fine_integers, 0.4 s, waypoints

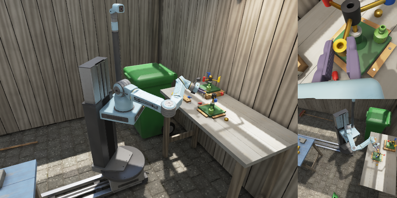R 661 185 148, 95 -5 -31, -6 -100 -1, 20. Base. Camera 656 -1247 832, -26 84 -48, 96 30 0
66138,18535,14770,25214,-785,18223,2039,0,0,0

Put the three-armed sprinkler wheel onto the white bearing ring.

66112,18521,12650,25201,-782,18250,0,1,-1,2
